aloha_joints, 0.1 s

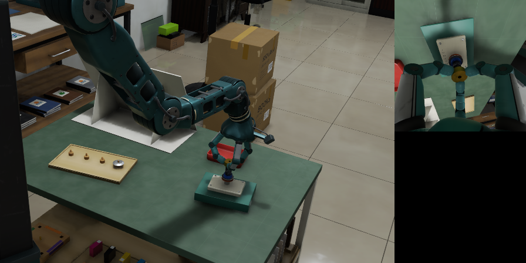R joints -10 30 64 -6 -66 -167, 557 78 107, -21 0 -98, -98 3 21, 23, tips 0 -22 136, 16 9 136, -16 9 135. Torso joints 831. Base. Camera -297 -812 871, 56 68 -47, 80 -60 7
[-0.175, 0.519, 1.111, -0.112, -1.155, -2.919, 0.16, 0.000, -0.022, 0.136, 0.016, 0.009, 0.136, -0.016, 0.009, 0.135, 0.831, 0.000, 0.000, 0.000]

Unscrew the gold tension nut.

[-0.171, 0.518, 1.117, -0.106, -1.155, -2.919, 0.06, 0.000, -0.018, 0.134, 0.012, 0.005, 0.133, -0.013, 0.006, 0.133, 0.831, 0.000, 0.000, 0.000]
